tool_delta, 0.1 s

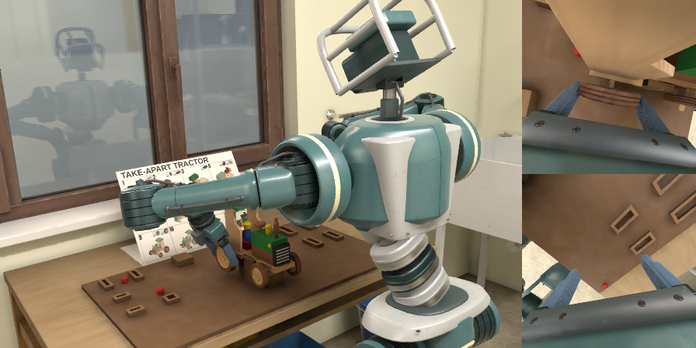R 198 476 1479, -1 100 0, -10 0 99, 102. L -125 565 1319, 34 91 25, 59 0 -81, 88. Base. Camera 640, -1 25 97, 100 4 0

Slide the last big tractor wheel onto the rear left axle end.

R500500500 L505500502500500500490 B500500500
